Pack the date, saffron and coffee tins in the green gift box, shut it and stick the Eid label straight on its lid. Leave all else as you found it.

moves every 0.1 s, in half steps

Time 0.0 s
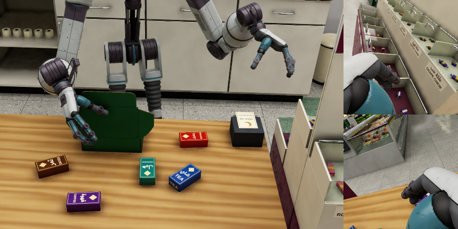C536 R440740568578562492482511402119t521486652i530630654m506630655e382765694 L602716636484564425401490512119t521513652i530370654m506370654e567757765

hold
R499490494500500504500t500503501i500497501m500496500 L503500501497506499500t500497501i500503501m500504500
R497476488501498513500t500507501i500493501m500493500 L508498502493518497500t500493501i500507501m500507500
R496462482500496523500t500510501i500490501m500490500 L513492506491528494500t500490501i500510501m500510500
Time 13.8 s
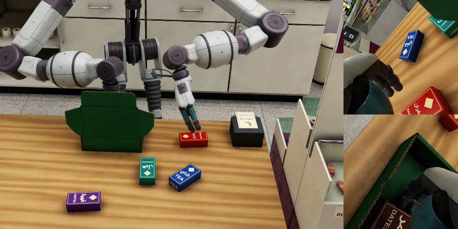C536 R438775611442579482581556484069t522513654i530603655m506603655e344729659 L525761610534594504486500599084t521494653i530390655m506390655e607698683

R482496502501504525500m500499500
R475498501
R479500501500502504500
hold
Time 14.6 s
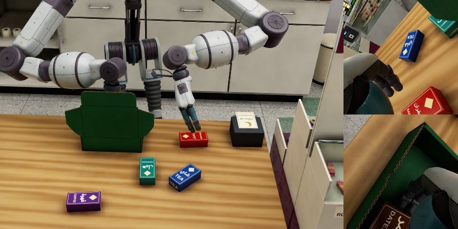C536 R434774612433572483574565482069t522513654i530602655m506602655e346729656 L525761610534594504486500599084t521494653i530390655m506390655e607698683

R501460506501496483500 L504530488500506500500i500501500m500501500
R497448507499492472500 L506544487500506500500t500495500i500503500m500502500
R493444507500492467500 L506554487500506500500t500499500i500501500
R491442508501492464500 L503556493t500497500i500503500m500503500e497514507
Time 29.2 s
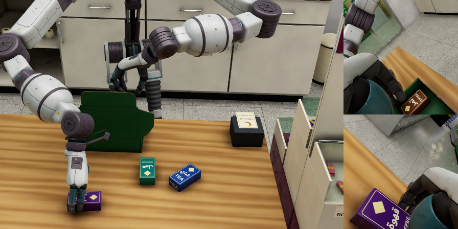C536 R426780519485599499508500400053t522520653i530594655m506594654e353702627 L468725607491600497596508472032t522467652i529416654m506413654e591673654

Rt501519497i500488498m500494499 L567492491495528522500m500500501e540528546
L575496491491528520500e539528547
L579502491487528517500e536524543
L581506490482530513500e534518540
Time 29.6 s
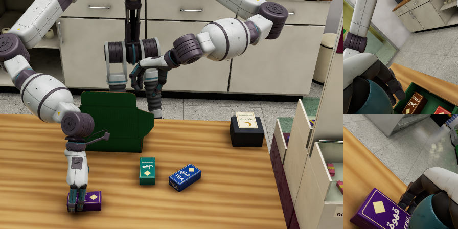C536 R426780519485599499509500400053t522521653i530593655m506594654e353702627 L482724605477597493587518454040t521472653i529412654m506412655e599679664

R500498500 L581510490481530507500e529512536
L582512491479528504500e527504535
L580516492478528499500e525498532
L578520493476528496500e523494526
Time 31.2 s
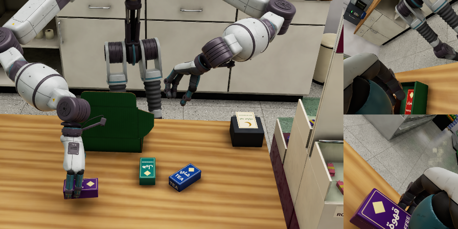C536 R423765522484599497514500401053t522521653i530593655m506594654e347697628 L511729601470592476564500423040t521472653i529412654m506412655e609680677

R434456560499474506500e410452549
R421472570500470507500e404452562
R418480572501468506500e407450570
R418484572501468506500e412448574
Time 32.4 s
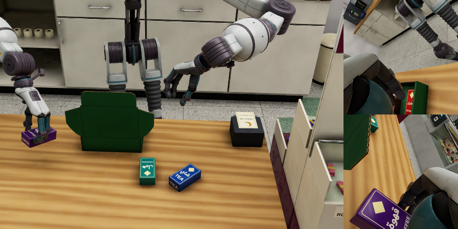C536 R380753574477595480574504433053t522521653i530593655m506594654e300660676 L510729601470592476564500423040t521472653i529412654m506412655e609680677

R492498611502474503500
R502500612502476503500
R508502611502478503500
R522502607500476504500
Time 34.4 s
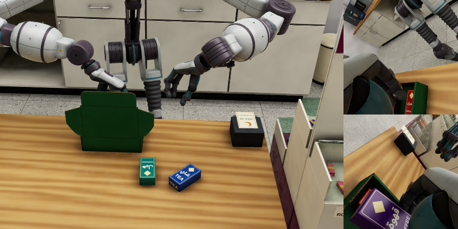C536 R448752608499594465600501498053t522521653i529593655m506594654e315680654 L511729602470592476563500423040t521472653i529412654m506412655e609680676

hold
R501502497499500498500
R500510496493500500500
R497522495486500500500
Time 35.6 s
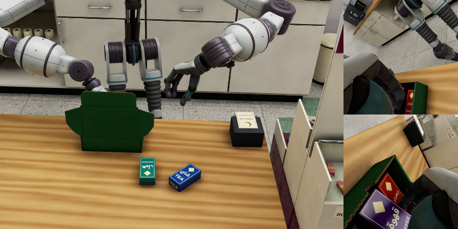C536 R447771606500588452600499499053t522521653i529593655m506594654e315689658 L511729601470592476563500423040t521472653i529412654m506412655e609680676

R500514500t500505500i500497500m500499500
Rt500499500i500501500m500501500
hold
Ri500501500m500501500
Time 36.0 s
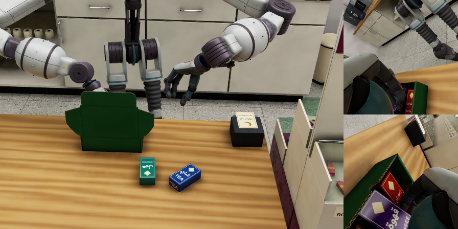C536 R447773606500588452600499499056t522519653i530595655m506595654e316690659 L511729601470592476563500423040t521472653i529412654m506412655e609680676

Rt500499500i500501500m500501500
Rt500497500i500503500m500503500
Rt500496500i500506500m500505500
Ri500505500
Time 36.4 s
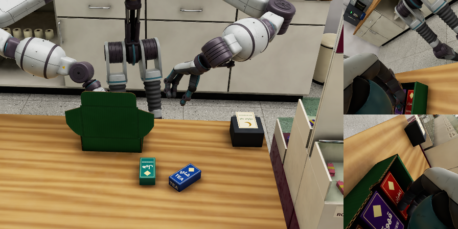C536 R447773606500588452600499499063t522516653i530599655m506599654e316690659 L511729602470592476563500423040t521472653i529412654m506412655e609680676

hold
hold
hold
R499480503
R499456510
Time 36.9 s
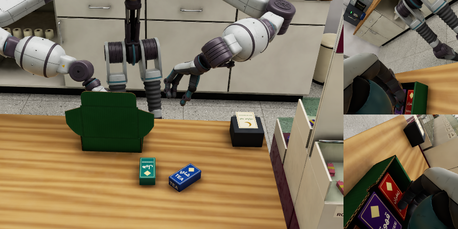C536 R447770606500588452600499499065t522515653i530601655m506600654e315690659 L510729601470592476563500423040t521472653i529412654m506412655e609680676

R500438526
R501432539
R501440539498500501500
R501456532
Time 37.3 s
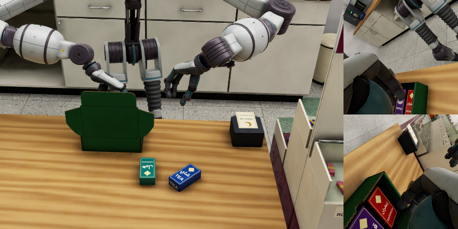C536 R447756614500587451600499499065t522515653i530601655m506601654e312684661 L511729602470592476563500423040t521472653i529412654m506412655e609680676

R500478519e496484500
hold
hold
hold
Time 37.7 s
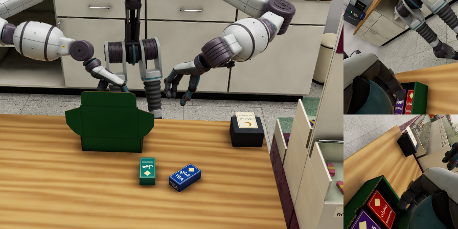C536 R447755616500587451600499499065t522515653i530601655m506601654e312682661 L511730601470592476563500423040t521472653i529412654m506412655e609680677

B499500499
B492501490
B479504473
B465507455
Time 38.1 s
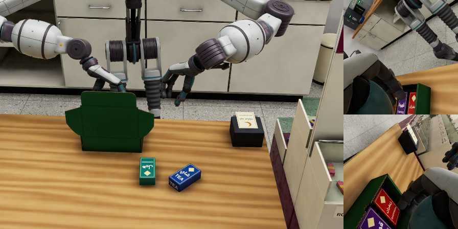C536 R440755621497588452600500493065t522515653i530601655m506601654e309682670 L503731603469592478559501419040t521472653i529412654m506412655e607680675

B455508444
B451509440
B455509444
B464507455
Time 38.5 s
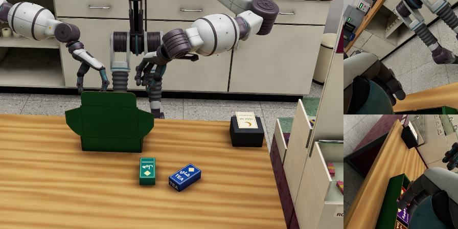C536 R419754650489587452597499476066t522515653i530601655m506601654e299682718 L478728622466592483544499410040t521472653i529412654m506412655e593680671

B478504472
B493502489
hold
hold
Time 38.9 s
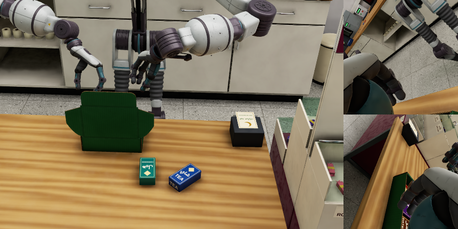C536 R417755653487587453596499473066t522515653i530601655m506601654e298682732 L475729623465592484541500409040t521472653i529412654m506412655e589679671

hold
hold
hold
hold
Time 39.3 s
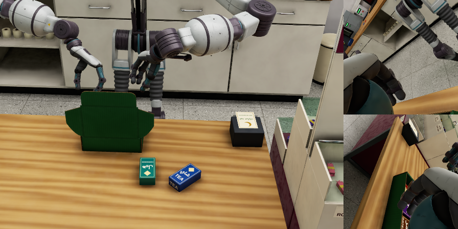C536 R417754653487587453596499473066t522515653i530601655m506601654e298682731 L475729623465592484541500409040t521472653i529412654m506412655e589680670

hold
hold
hold
R503496482505500504500t500504500i500498500m500498500 L507496484497496499500
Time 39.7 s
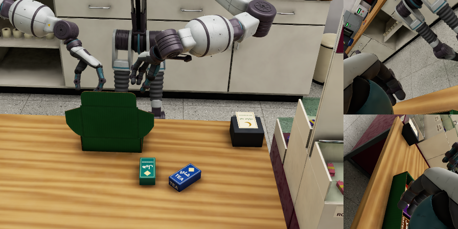C536 R417755653487588453596500473065t522515653i530601655m506601654e298682731 L475729623465592484542500409040t521472653i529412654m506412655e589680670

R506490461511500510500t500507500i500494500m500494500 L514492463494490499500
R512472440518500517500t500510500i500491500m500491500 L525488435494484499500
R517454428524496520500t500510500i500490500m500490500 L532488416496478498500e500484496
R520440422529488517500t500504500i500498500m500499500 L538494410500474500500e499486494
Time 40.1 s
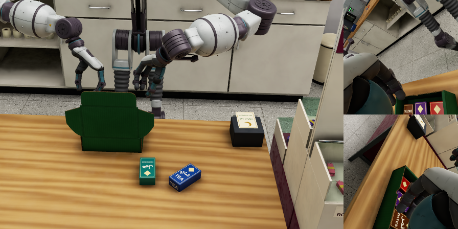C536 R419747640477591466596515477045t522526653i530591655m506591654e304683715 L481726608469592477553497416040t521472653i529412654m506412655e589678670

R518434423528480511500t500498500i500499500m500499500 L535504417503474501500e495496496
R513440426525474503500t499500500i500498500m500498500 L515518441504480502500e489508493
R507444427520470494500t500501500m500499500 L493522467504488502500
R499458434514468489500t500509499i500493499m500498500 L490520487
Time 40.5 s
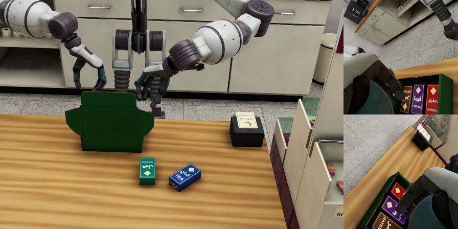C536 R422735625483596478598517500044t521526653i530589655m506590654e312679697 L483731596471593477564501423040t521472653i529412654m506412655e586678668

R494466438509468487500t500502500i500499500
R488472446505468485500t500503500i500497500m500498500
R485478453500468486500t500498500i500502500
R479484459496468486500t500499500
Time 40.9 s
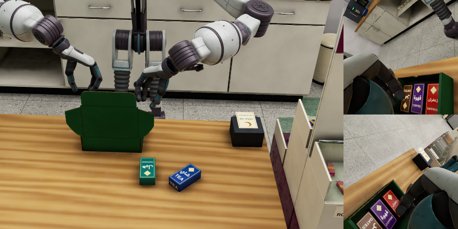C536 R420729613499598478597506525039t522529653i530587654m506588654e316679692 L483731596471593476564500423040t521472653i529412654m506412655e586679668

R477490463493468485500
R473494468492468486500
R470496471490466487500
R469496472489466490500
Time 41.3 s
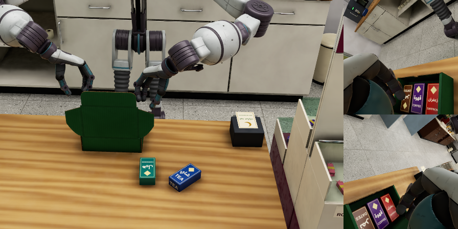C536 R414728606516595474587498549040t521528653i530588654m506588654e317682692 L483731596471593476564500423040t521472653i529412654m506412655e586679668

R471500473489468493500e510502489
R481508474491466496500e518502477
R492514472494464499500e530506465
R502518473497470499500e535508462
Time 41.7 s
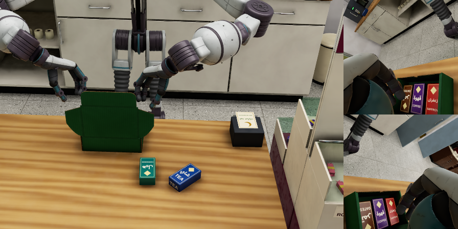C536 R411730600527593474572498570040t521528653i530588654m506588654e321683687 L483731597471593476564500423040t521472653i529412654m506412655e586679668

R507512477497478502500
R506506487498488504500
hold
R498500501500500500500
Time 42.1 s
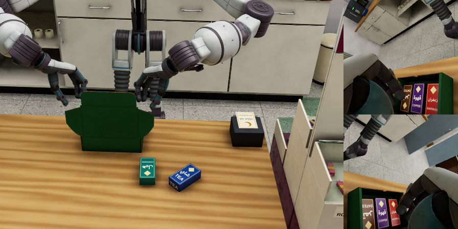C536 R412731598528593476566500575040t521528653i530588654m506588654e326683682 L483731596471593476564500423040t521472653i529412654m506412655e586679668

R498500501500500500500
R502502499 L498502497
R507512489 L493512488
R510524482500502500500 L486522481
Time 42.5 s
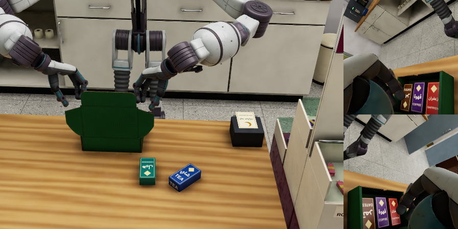C536 R413732597528593475566500575040t521528653i530588654m506588654e327684682 L482732595471593476564500423040t521472653i529412654m506412655e585679667

R510538482499504498500 L484536482500498500500
R507544484499506498500 L486546485498496501500
R505542492 L491544494498494501500
R504536500500506500500 L497536499500492500500e500510504
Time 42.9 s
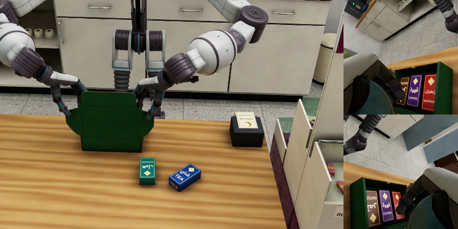C536 R414742594528593475569499573040t521528653i530588654m506588654e329688681 L479741592471592475566501425040t521472653i529412654m506412655e581684666

R505520504500518500500 L498522504500482500500
R505508508500530500500e473498529 L494508506500470500500
R506502510500536500500 L494502509500464500500
R506500510499536498500t500501500i500499500m500499500 L492500510498464501500t500499500i500501500m500501499
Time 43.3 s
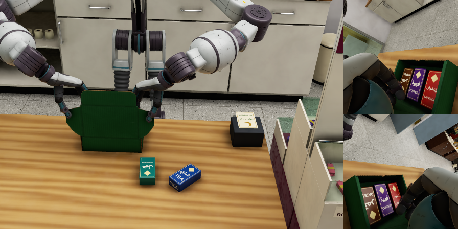C536 R415744595522593470581499558040t521528653i530588654m506588654e325689685 L478743593477593471579501439040t521472653i529412654m506412655e585684669

R505502511499536498500t500502500 L495502510498464501500t500497500m500502499
R505500511500536500500t501506499i500497499m500498499 L496502512500464500500t501493499i500503499m500503499
R505500511500536500500t501510498i500495499m500498499 L497502511500464500500t501489498i500506499m500504499e528486518
R506500513499536498500t502511498i500494499m500497499 L495500510500464500500t502489498m500505499e526484515
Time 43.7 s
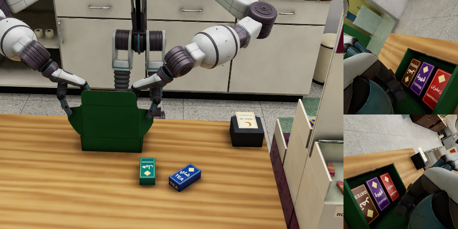C536 R416744597512593465595500531034t521531652i530584653m506587654e320689692 L478744595487593465594500466033t521468652i529416654m506412654e591683673

R506500513499538498500t501510498m500496499 L493500511500464500500m500505499e521486515
R510498513500536500500t501509499i500497500 L490498511498464501500t502492499i500503500m500506499e516488511
R511498510500536500500i500498500m500496500 L491498508498462501500
R513502509501536497500t502507499i500498500e487490513 L491502508500462500500t501492499i500503500m500505500
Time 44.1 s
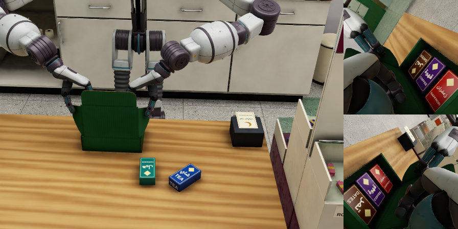C536 R417744599501593463600500504025t521537652i530580653m506583653e315687697 L476744597497593463600500493025t521464652i529420653m506416654e595680676

R514498508499536498500t502507499i500497500m500497500 L488498507500464500500t501492499i500503500m500504500
R514498508499534498500t502507499i500497500m500497500 L488498507498466501500m500504499
R514498508499528498500t501507499i500497500m500497500 L486500508499470503500t502492498i500503499m499504499
R513498509500522500500t501507499i500497500m500497500 L488498507501478502500i500503499m499504499
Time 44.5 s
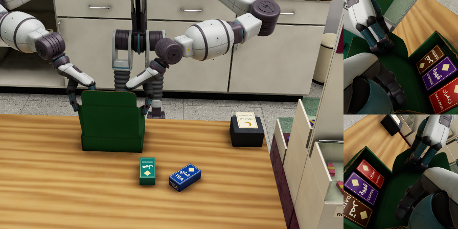C536 R419744601493593463598499480018t521540652i529577653m506580654e314686698 L474744599505593463599501516016t520459652i529423653m506421653e595681676

R511498510500512500500t501507499i500497500m500497500 L489498509500488500500t502493498
R511500510t501507498i500497499m500497499 L491498508i500502500m500502500
R510500508t501507498i500497499m500497499 L491500508
R511500507m500497500 L489500509
